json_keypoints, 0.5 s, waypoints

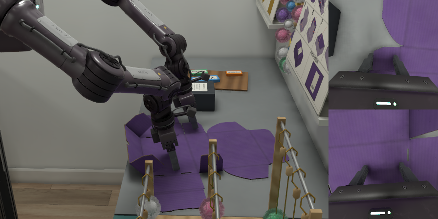R 485 -51 16, 21 1 -98, 6 -100 0, 80. L 575 169 21, 27 -5 -96, 7 -99 7, 51. Base. Camera 385 -1224 767, 6 89 -44, 100 -7 -2
{"right": {"points": [460.3, -51.9, 133.8, 482.3, -0.7, 16.4, 488.2, -100.4, 16.5]}, "left": {"points": [542.6, 175.7, 136.8, 577.2, 134.0, 24.0, 572.1, 204.9, 18.7]}, "base": [0.0, 0.0, 0.000]}

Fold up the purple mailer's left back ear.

{"right": {"points": [460.2, -52.0, 124.6, 482.5, -0.7, 7.1, 488.4, -100.9, 7.4]}, "left": {"points": [543.8, 156.8, 179.0, 578.5, 114.9, 66.8, 574.2, 181.9, 60.8]}, "base": [0.0, -0.1, -0.001]}
